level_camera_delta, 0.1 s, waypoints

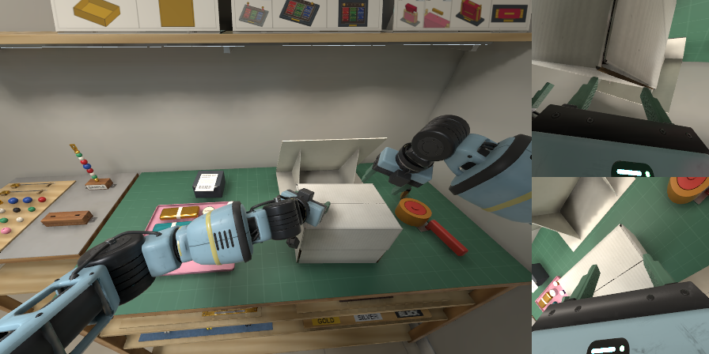R 332 368 431, -3 91 40, 89 21 -40, 77. L 142 417 417, 52 45 72, -81 1 58, 76. Base. Camera 625, 0 62 78, 100 0 0

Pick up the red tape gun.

R525501495501509505496 L500509500498501501500 B500500500
